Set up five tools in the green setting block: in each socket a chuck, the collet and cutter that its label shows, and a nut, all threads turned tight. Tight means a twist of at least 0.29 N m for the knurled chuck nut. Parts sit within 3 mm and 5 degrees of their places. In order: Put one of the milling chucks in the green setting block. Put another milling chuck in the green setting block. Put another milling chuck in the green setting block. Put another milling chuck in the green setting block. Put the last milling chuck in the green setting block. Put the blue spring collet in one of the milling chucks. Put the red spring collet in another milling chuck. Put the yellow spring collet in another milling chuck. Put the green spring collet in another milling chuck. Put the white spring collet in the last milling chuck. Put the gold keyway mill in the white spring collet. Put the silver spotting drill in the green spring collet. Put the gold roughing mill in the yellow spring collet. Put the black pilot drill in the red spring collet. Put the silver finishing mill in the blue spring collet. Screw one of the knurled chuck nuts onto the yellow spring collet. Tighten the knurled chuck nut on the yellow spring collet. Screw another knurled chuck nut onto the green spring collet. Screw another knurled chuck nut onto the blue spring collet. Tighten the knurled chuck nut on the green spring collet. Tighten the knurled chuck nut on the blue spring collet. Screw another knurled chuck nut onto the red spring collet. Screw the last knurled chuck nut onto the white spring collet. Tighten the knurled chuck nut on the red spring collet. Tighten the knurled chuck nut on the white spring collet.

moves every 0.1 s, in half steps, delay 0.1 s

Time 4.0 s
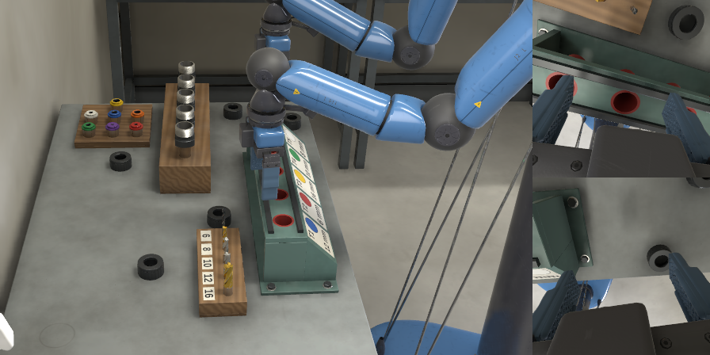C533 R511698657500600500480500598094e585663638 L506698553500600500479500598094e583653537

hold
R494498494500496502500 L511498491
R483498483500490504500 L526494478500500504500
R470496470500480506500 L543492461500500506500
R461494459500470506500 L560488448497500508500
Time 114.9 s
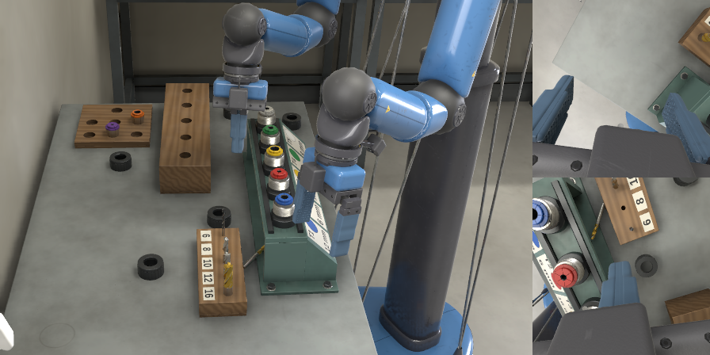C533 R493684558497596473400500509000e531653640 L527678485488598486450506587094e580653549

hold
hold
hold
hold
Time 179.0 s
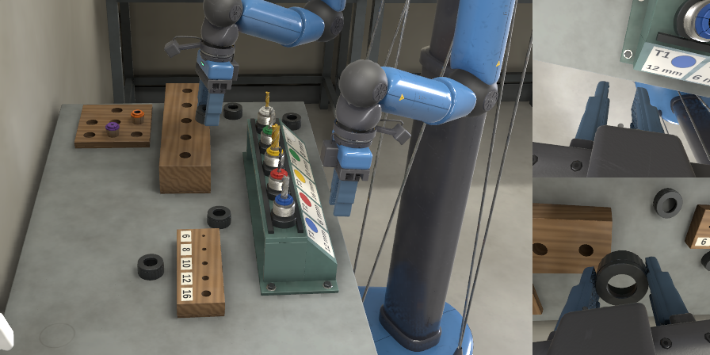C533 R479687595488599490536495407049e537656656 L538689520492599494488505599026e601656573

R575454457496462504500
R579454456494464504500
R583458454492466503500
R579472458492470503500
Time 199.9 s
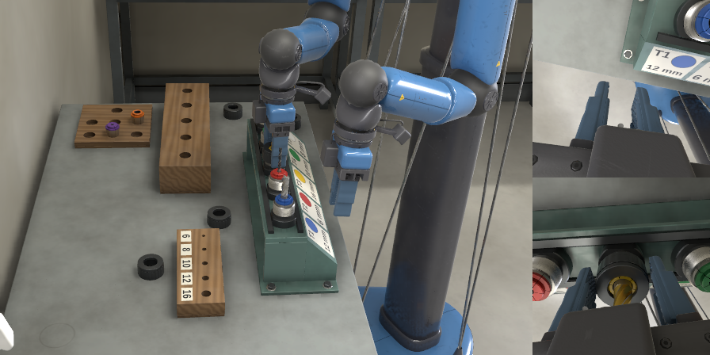C533 R511699578500600500468500595057e539656652 L538689520492599494488505599026e601656573

R500500500500390500500
R500500500500392500500
R500500500502392500500
R500500500502390500500
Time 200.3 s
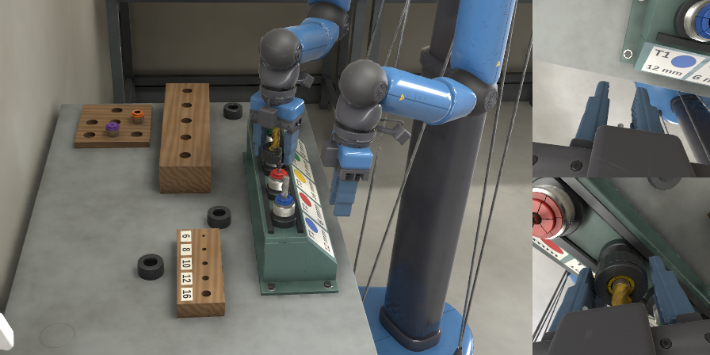C533 R511699579500600500408500540057e539656652 L539689520492599494488505599026e601656573

R502498500500390500500
R502498500500392500500
R500500500500392500500
R500500500500392500500
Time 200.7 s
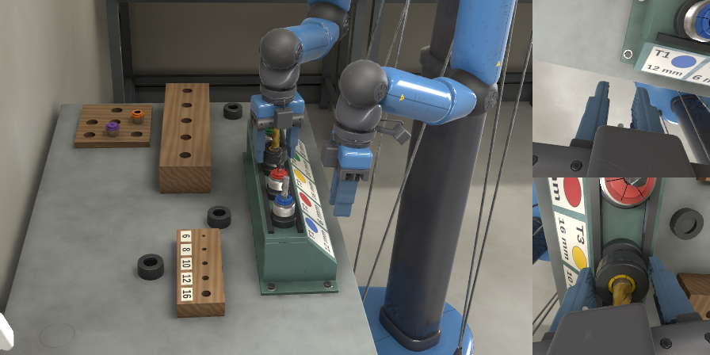C533 R512699579500600500409500459057e539656652 L538689520492599494488505599026e601656573

R500500500500390500500
R500500500500398500483
R500500500500436500500
R500498500500476500500
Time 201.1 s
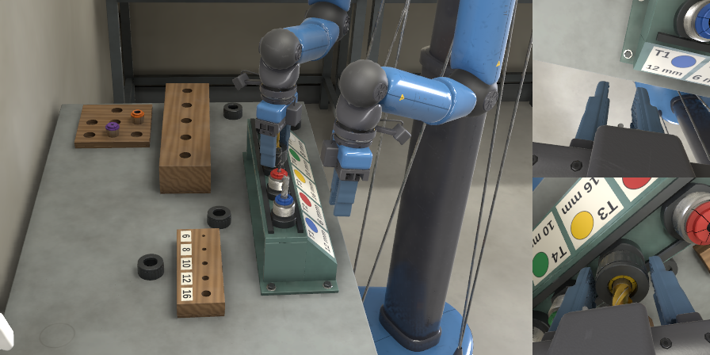C533 R511699578500600500467500405057e539656652 L538689520492599494488505599026e601656573

hold
R500500500
hold
hold
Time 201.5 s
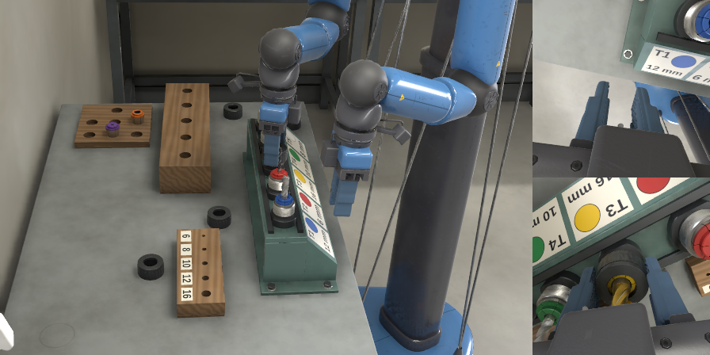C533 R511699578500600500478500403049e539656652 L539689520492599494488505599026e601656573

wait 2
R500500500500548500500
R500500500500594500500
R500500500500606500500
R500500500500608500500
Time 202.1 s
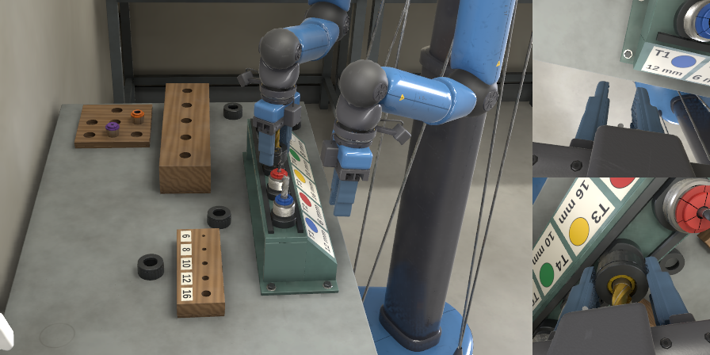C533 R511699578500600500437500422049e539656652 L539689520492599494488505599026e601656573

R500500500500608500500
R500500500500610500500
R500500500500610500500
R500500500500608500500
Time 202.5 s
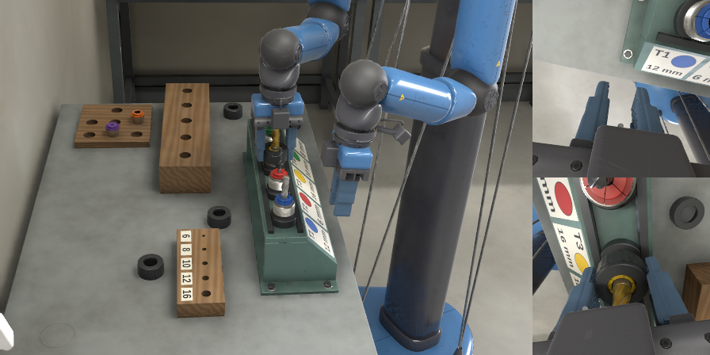C533 R511699578500600500400500495049e539656652 L539689520492599494488505599026e601656573

R500500500500608500500
R500500500500608500500
R500500500500608500500
R500500500500610500500
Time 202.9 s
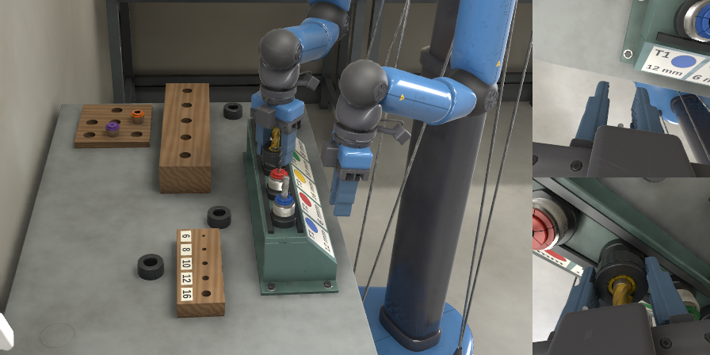C533 R512699578500600500429500570049e539656652 L539689520492599494488505599026e601656573

R500500500500610500500
R500500500500608500500
R500500500500610500500
R500500500500610502500
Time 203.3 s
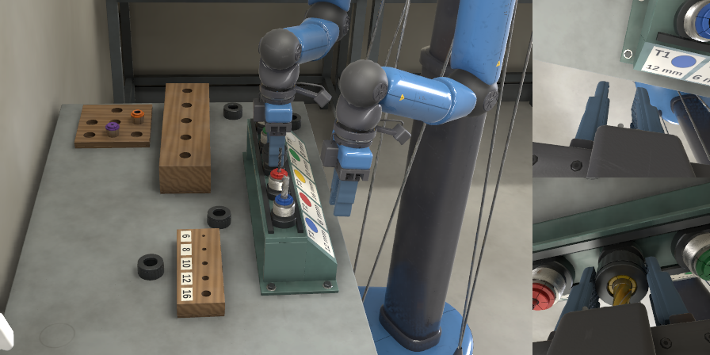C533 R512699578500600500504500600049e539656652 L539689520492599494488505599026e601656573

R500500500500608502500
R498500500500608500500
R498500500500610500500
R500500502500610502500
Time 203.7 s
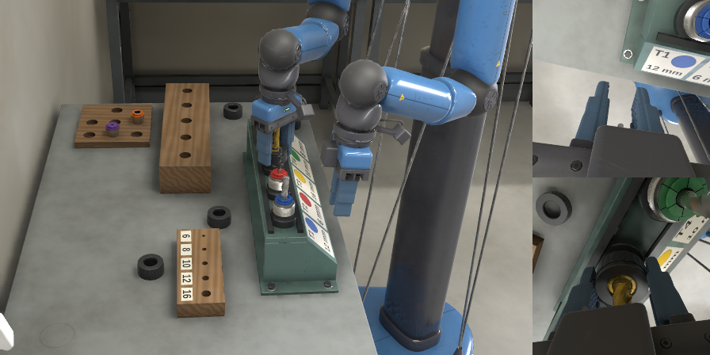C533 R511699578500600500577500564049e539656652 L539689520492599494488505599026e601656573

R500500502500608502500
R500500502500602500510
R500500502500564500507
R500500502500516502500
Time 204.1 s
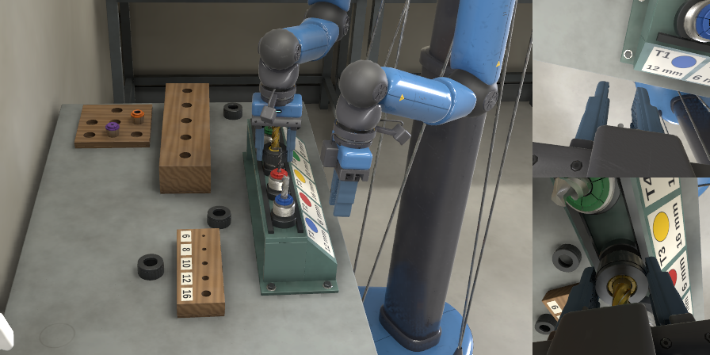C533 R511699578500600500600500492049e539656652 L538689520492599494488505599026e601656573

R500500500500458502500
R500500500500414500500
R500500500502396500500
R500500500502392500500
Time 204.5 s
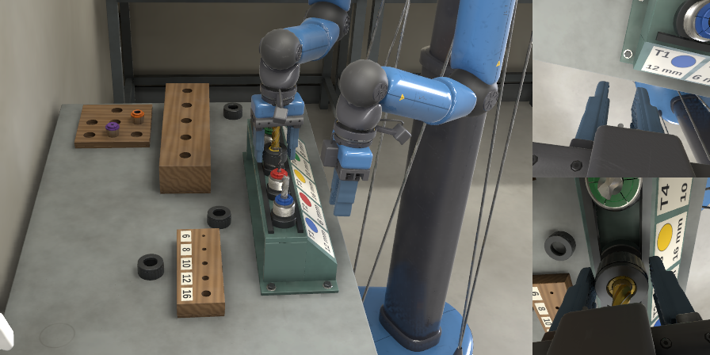C533 R511700579500600500595500531056e539656652 L539689520492599494488505599026e601656573

R500500498500392500500
R500500500500392498500
R500498502500392498500
R500498500500392500500
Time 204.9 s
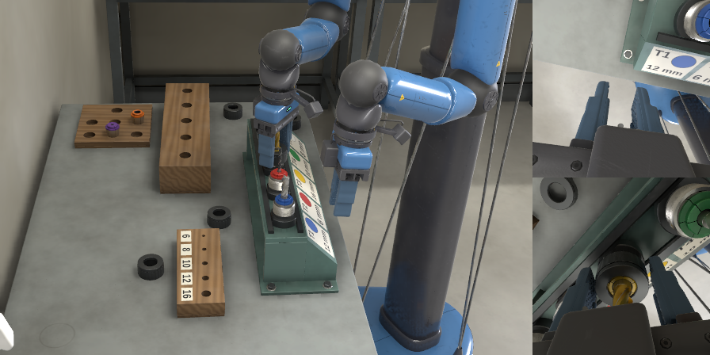C533 R511700578500600500541500591056e539656652 L539689520492599494488505599026e601656573

R500500500500392500500
R500500500500392500500
R500500500500392500500
R500500500500392500500
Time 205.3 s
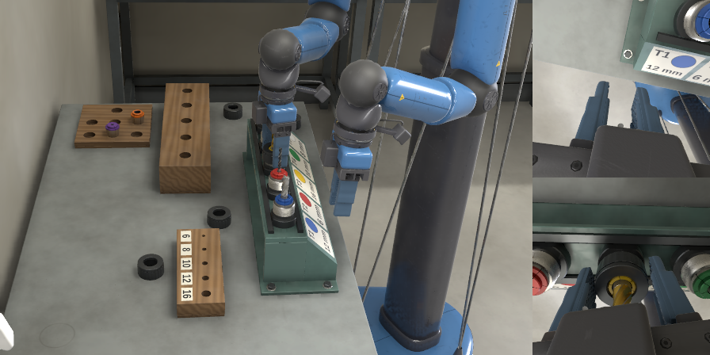C533 R511700578500600500460500592056e539656652 L538689520492599494488505599026e601656573

R500500500500392500500
R500498500500390500500
R500498500500392500500
R500500500500392500500
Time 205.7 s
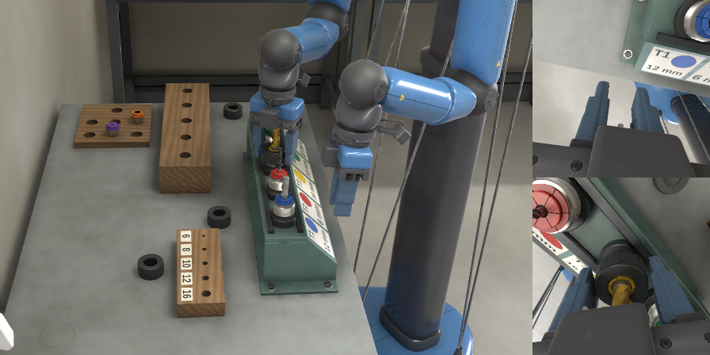C533 R511699578500600500405500532056e539656652 L539689520492599494488505599026e601656573

R500500500500392500500
R500500500500400500483
R500500500500436500500
R500500500500476500500
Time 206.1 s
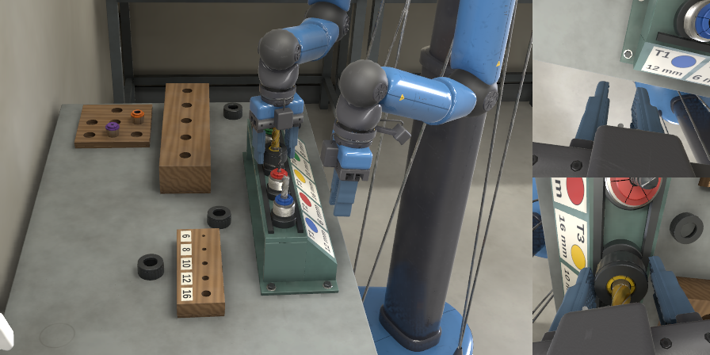C533 R511700578500600500409500458056e539656652 L538689520492599494488505599026e601656573

hold
R500498500
hold
hold
R500498500500500502500
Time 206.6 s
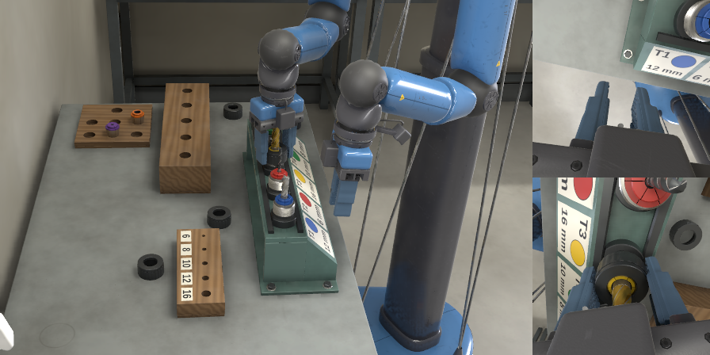C533 R511700578500600500412500453049e539656652 L538689520492599494488505599026e601656573

hold
hold
R500498500500544500500
R500500500500588500500
R500498500500602502500
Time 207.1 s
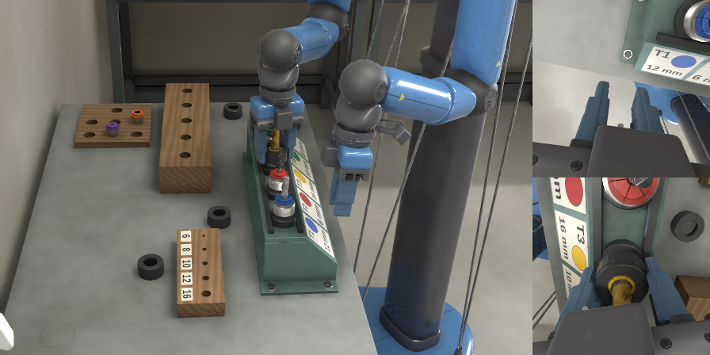C533 R511700578500600500403500475049e539656652 L538689520492599494488505599026e601656573

R500498500500604502500
R500498500500604500500
R500498500500604500500
R500498500500604502500
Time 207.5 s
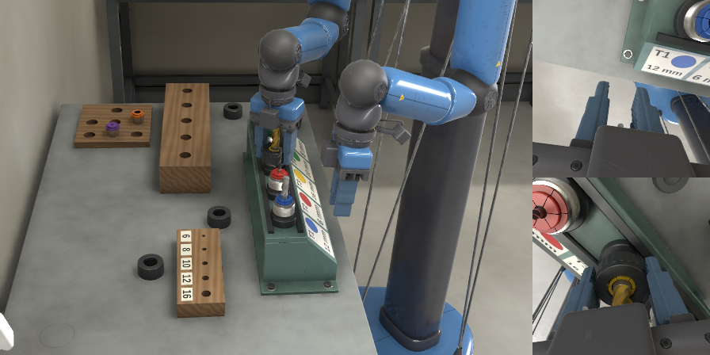C533 R511700578500600500414500552049e539656652 L538689520492599494488505599026e601656573

R500498500500604500500
R500498500500604500500
R500498500502604500500
R500498500500604500500
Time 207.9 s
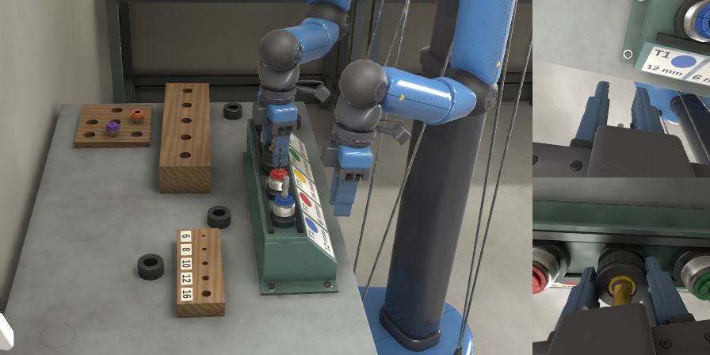C533 R511700578500600500477500597049e539656652 L538689520492599494488505599026e601656573

R500498500500604500500
R500498500502602500500
R500498500500602500500
R500498500500604500500
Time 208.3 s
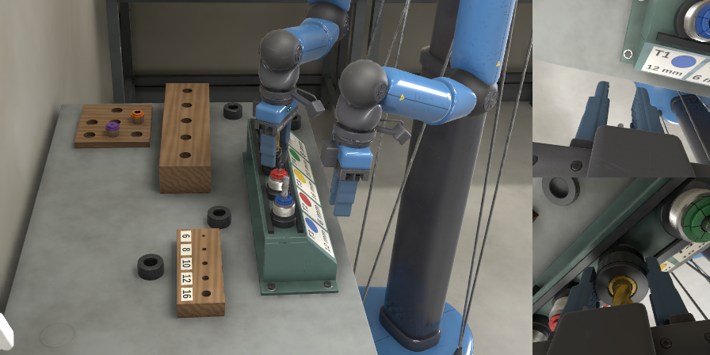C533 R511700578500600500553500585050e539656652 L538689520492599494488505599026e601656573

R500498500500608500500
R500500500500608500500
R500500502500600500500
R500500500500562500500
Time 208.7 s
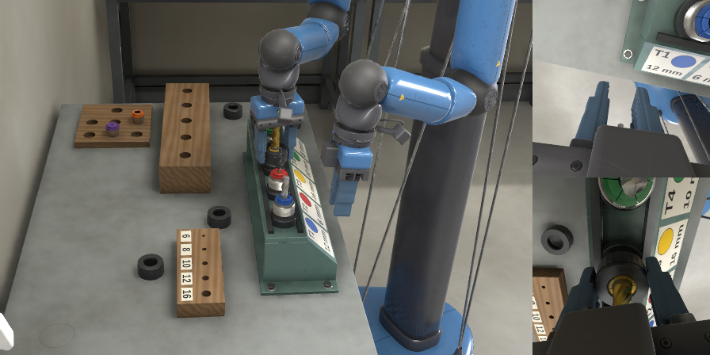C533 R511700578500600500597500523050e539656652 L538689520492599494488505599026e601656573

R500500500500524500500
hold
hold
R500500500500504500514
hold
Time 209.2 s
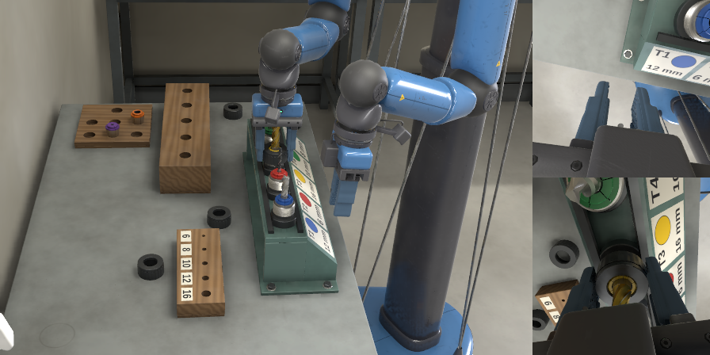C533 R511700578500600500600500506049e539656652 L539689520492599494488505599026e601656573

hold
hold
hold
hold
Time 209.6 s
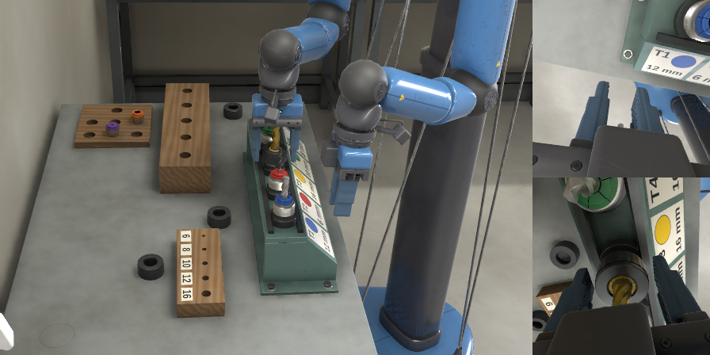C533 R511700578500600500600500505064e539656652 L538689520492599494488505599026e601656573

R500496502
R500476502
R500456500498500502500
R498450496488496505500
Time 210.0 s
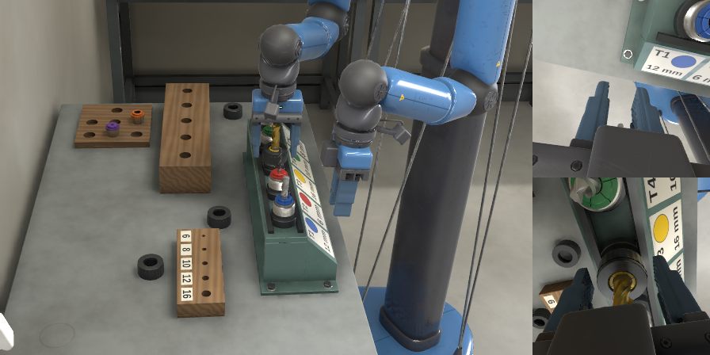C533 R511696579500600499600500504064e539656652 L538689520492599494488505599026e601656573

R496452500477492510500
R489444517475486512500
R479438537481482513500
R470446560489478515500
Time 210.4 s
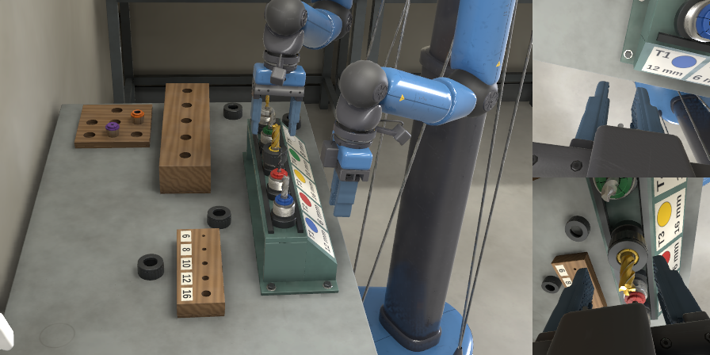C533 R510684581493598484599509512064e541656658 L539689520492599494488505599026e601656573

R460458579495476516500
R456476589499474516500
R455490595505474518503
R455498599511474517500
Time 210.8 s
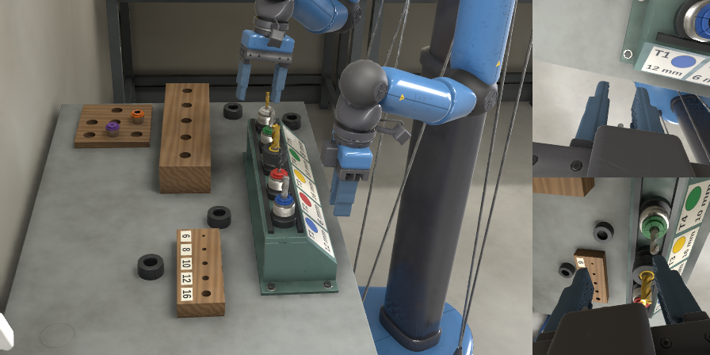C533 R501676598485596478593521530064e547656669 L538689520492599494488505599026e601656573

R457504599515472513500
R457510597519470511500
R457512595521472510500
R459510593522472508500
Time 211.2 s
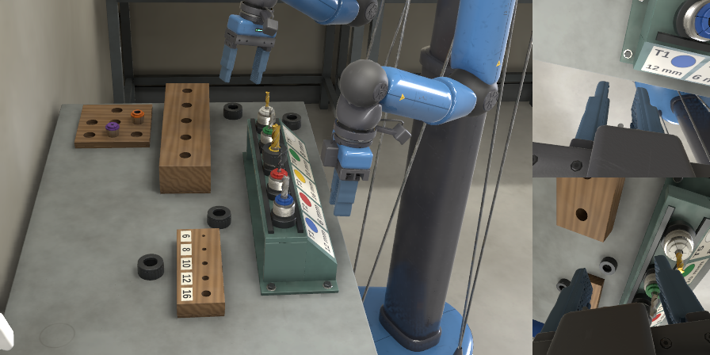C533 R491677620480597484582526552067e558654676 L539689520492599494488505599026e601656573

R459510591522470506500
R459510593522470502500
R461510595522470500500
R461512595520470499500
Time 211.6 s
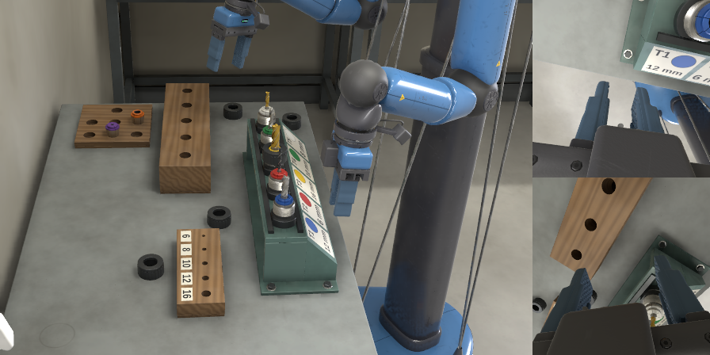C533 R483679640479598494567519572067e563654671 L539689520492599494488505599026e601656573

R459512597520468497500
R457510599518468495500
R457510599515470493500
R457512599513470493500
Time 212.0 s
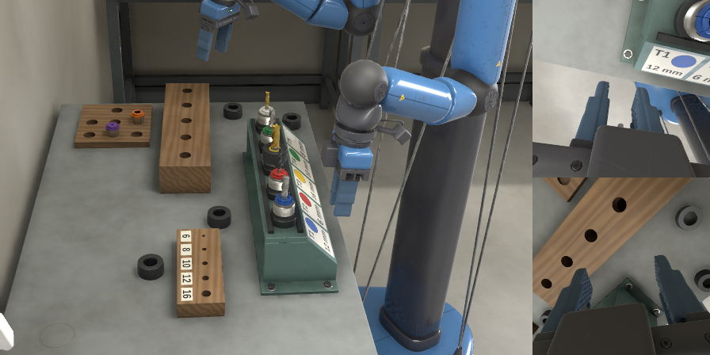C533 R474681661482598502548507588067e559655663 L539689520492599494488505599026e601656573

R457512599511472493500
R459510599507474492500
R461510597505474490500
R461514593505476490500
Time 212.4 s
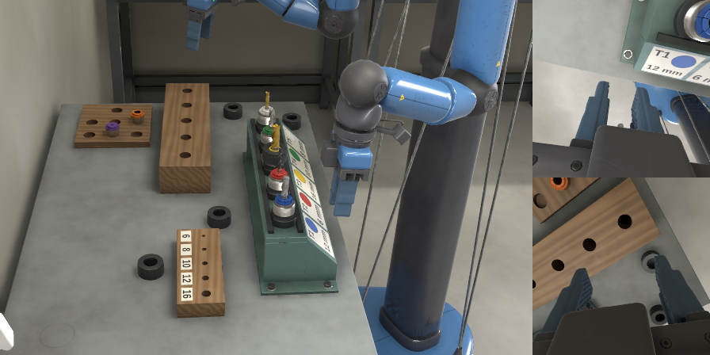C533 R465683683487599504528500596067e546656662 L538689520492599494488505599026e601656573

R464520584503478490500
R476522556499484492500
R488520529498490494500
R495512512
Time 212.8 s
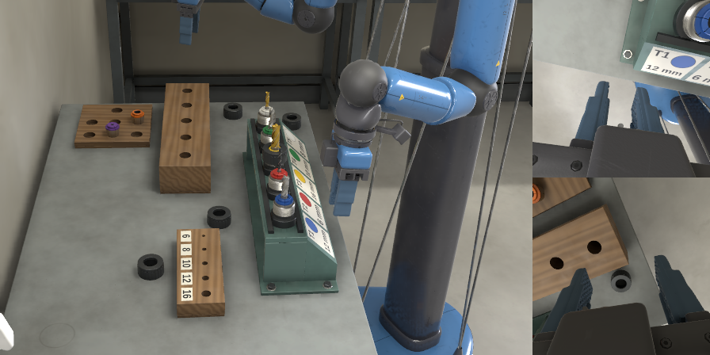C533 R458687698493600502514499599067e533656667 L538689520492599494488505599026e601656573

R500504502
hold
hold
R500500500500500498500
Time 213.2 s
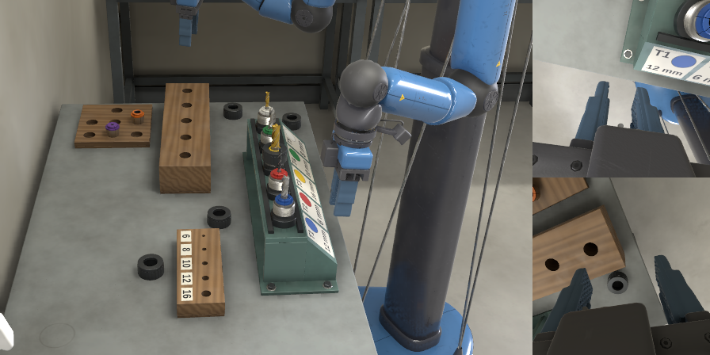C533 R458688699493600503513498599067e531655667 L539689520492599494488505599026e601656573

B501505494
B503515484
B505526474
B507536464
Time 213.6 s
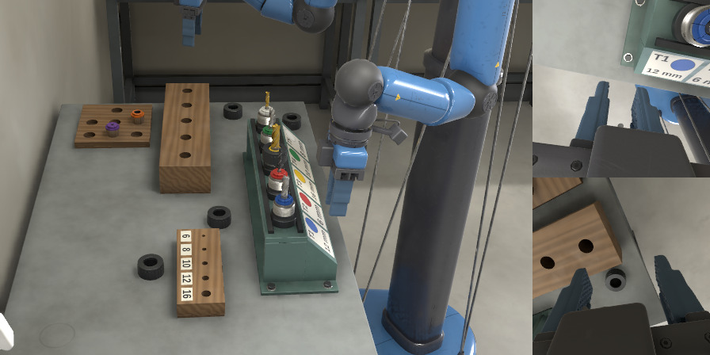C533 R461689700495600502516499599067e533655666 L536689519492599493492506599026e601656570

B508544455
B510551448
B512556442
B513559439
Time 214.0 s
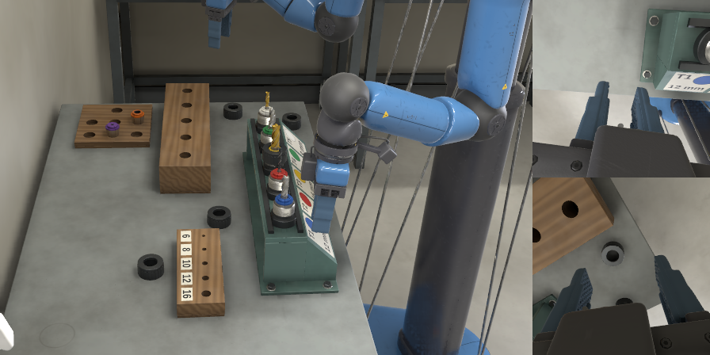C533 R481688696495600504530498595067e545655655 L528689506491599495506506600026e599656550

B514560437
B514560436
B513558438
B512554443
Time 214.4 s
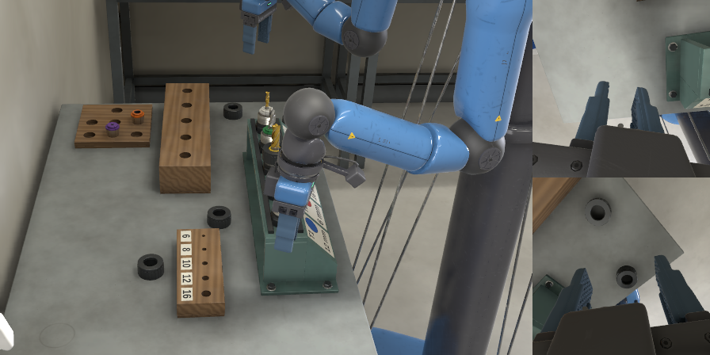C533 R503688689496600505548498588067e558655636 L513689494490599497525505597026e591656523

B511549449
B509542456
B506534464
B504524474
